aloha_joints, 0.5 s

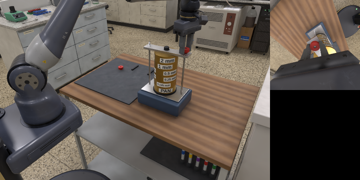R joints 37 49 45 1 87 -111, 532 -348 297, 0 1 -100, -96 27 1, 31. Torso joints 536. Base. Camera -217 -654 628, 66 51 -55, 58 -81 -4
[0.639, 0.851, 0.785, 0.010, 1.514, -1.938, 0.28, 0.536, 0.000, 0.000, 0.000]

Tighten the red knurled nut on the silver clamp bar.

[0.638, 0.850, 0.786, 0.005, 1.513, -0.775, 0.23, 0.536, 0.000, 0.000, 0.000]
